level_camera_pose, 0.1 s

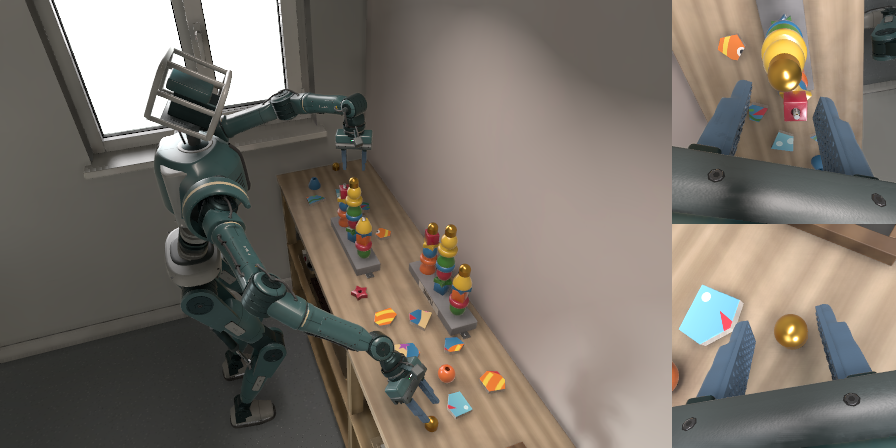R 200 1093 625, 59 72 -37, -53 0 -85, 49. L 37 818 1313, 0 100 0, -99 0 11, 49. Base. Camera 1166, -2 63 78, 100 3 0
R550773406559572463447500415049 L509704578500600500401500511049 B500500500

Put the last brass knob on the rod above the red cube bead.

L509700578
